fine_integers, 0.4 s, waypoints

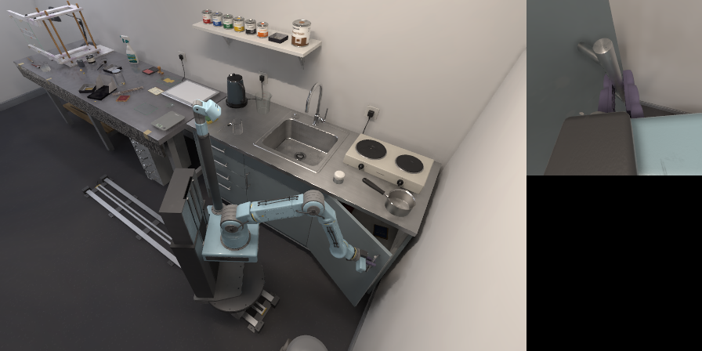R 781 -109 253, 92 -19 -33, -20 -98 0, 12. Base. Camera 247 -761 1558, -3 69 -72, 100 4 -1
78107,-10921,25274,24623,-2444,17442,1150,0,0,0

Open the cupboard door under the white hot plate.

69626,-14267,25286,23616,-4547,16563,0,0,1,-2
